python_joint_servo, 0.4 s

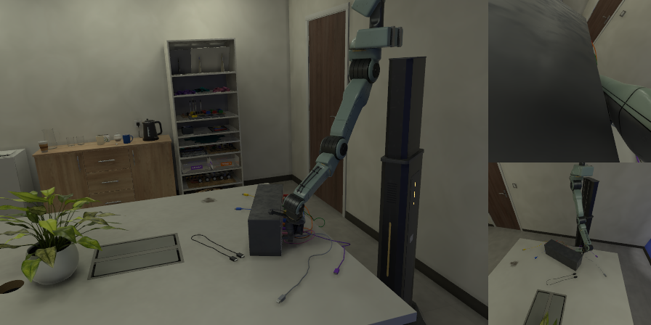R joints -84 32 33 -20 -96 158, 219 442 781, 9 6 -99, 36 -93 -2, 0, tips 19 50 126, 25 66 131, 8 54 76, -14 52 68. Torso joints 797. Base. Camera -638 1734 1574, 63 -73 -26, -77 -64 -5
arm.servo_j([-1.464, 0.560, 0.573, -0.351, -1.667, 2.766])
arm.gripper.move(0.000)
arm.move_thumb(0.019, 0.050, 0.126)
arm.move_index(0.025, 0.066, 0.131)
arm.move_middle(0.008, 0.054, 0.076)
arm.move_ring(-0.014, 0.052, 0.068)
torso.move(0.797)
base.move(0.000, 0.000, 0.000)

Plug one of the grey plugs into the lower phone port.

arm.servo_j([-1.453, 0.593, 0.520, -0.356, -1.638, 2.753])
arm.move_thumb(0.027, 0.073, 0.110)
arm.move_index(0.031, 0.039, 0.111)
